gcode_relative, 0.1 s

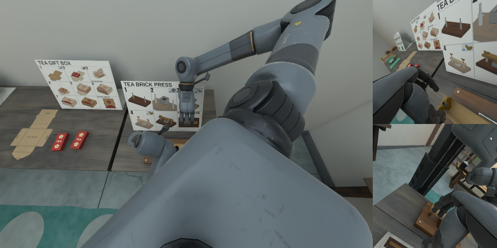R 303 -287 193, -2 0 -100, -66 75 1, 58, tips 17 9 123, 27 84 125, 6 84 124, -16 84 121. L 370 -50 146, -1 0 -100, -97 -23 1, 25, tips 16 -17 123, 26 -75 125, 6 -44 75, -13 -40 66. Base. Head -46 62. Camera 95 -46 710, 32 -34 -88, -72 -69 0

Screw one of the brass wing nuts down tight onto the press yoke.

T1 G91 G1 X0.0 Y0.0 Z0.0 A0.0 B0.0 C0.0 S58.1
T2 G91 G1 X-0.2 Y-0.7 Z-3.9 A0.0 B0.0 C-4.1 S19.9
T2 M100 (thumb) 0.0 -2.0 0.0
T2 M100 (index) 0.0 2.0 0.0
